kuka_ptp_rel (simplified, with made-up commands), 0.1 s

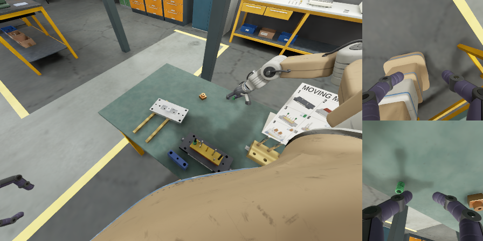R joints 86 69 -118 84 -35 -11 29, 443 -548 77, 41 -11 -91, 25 97 0, 31, tips 0 -24 146, 0 23 147. L joints 113 70 -120 122 -78 2 -50, 289 416 172, 0 0 -100, 98 -18 0, 58, tips 0 38 145, 0 -37 146. Torso joints 612. Base. Head -24 56. Camera 80 -30 629, 51 -23 -83, -41 -91 0

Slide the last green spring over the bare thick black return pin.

R: PTP_REL {A1 -1.76, A2 -1.35, A3 0.46, A4 -4.24, A5 1.65, A6 0.86, A7 0.96}
R: GRIP(30.8)
